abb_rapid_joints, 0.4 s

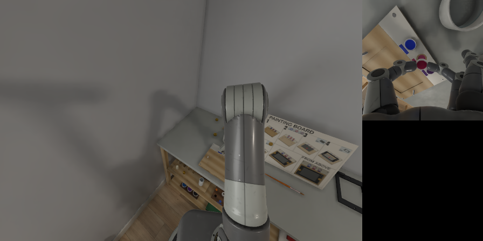R joints -13 36 -28 111 13 43 26, 562 -102 50, 1 -3 -100, 38 -93 4, 22, tips 0 -25 157, 30 101 173, 0 20 160, -30 111 168. Torso joints 733. Base. Camera 22 166 808, 73 9 -68, 12 -99 0
MoveAbsJ [-12.7,36.4,-28.4,111.0,13.3,43.5,26.1], vmax, fine, tool0;
g_MoveTo 21.7;
Set_thumb [0.0,-25.4,157.5];
Set_index [30.3,100.7,172.9];
Set_middle [0.0,19.6,159.6];
Set_ring [-30.3,111.4,167.9];
Set_torso [732.5];
Set_base [0.0,0.0,0.0];

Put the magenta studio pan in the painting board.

MoveAbsJ [-11.3,39.0,-26.7,111.0,15.7,40.5,25.6], vmax, fine, tool0;
g_MoveTo 7.3;
Set_thumb [0.0,-23.2,156.7];
Set_index [30.3,100.4,173.1];
Set_middle [0.0,15.4,157.7];
Set_ring [-30.3,112.5,167.4];
